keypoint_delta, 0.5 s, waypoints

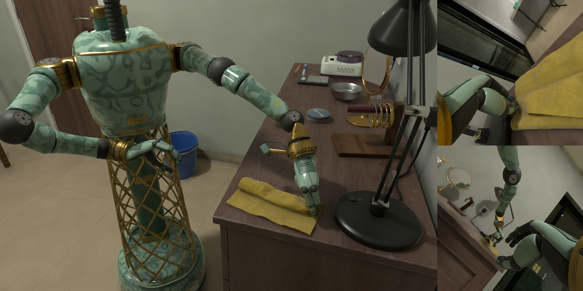R -134 428 639, 77 59 -24, 56 -81 -18, 30, tips 13 18 104, 18 61 105, 3 61 105. L 186 457 492, 26 95 -18, 3 17 98, 0, tips 13 -34 104, 14 -47 105, 6 -37 53. Camera 1277, -2 51 86, 100 4 0

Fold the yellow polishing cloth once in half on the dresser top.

R500500500498504501503496499t500500500i500500500m500500500 L501500502500500499500500499t500497499i500503499m500500500
